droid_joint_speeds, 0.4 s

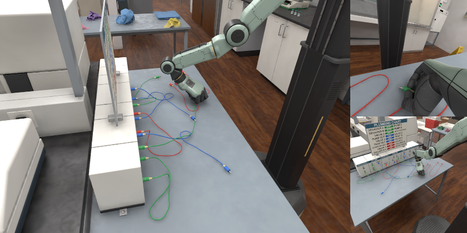R joints 13 33 36 3 -110 -141, 460 -115 0, -26 -28 -92, -71 70 -1, 0, tips 23 42 128, 25 67 130, 8 53 81, -13 49 72. Torso joints 822. Base. Camera 785 950 680, -15 -80 -58, -98 18 0

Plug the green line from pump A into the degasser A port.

[-0.05, 0.07, 0.05, -0.07, -0.06, 0.57, 1.00, -0.001, -0.001, 0.001, 0.000, 0.003, 0.001, 0.000, 0.001, -0.007, 0.000, 0.002, -0.007, 0.000, 0.000, 0.000, 0.000]
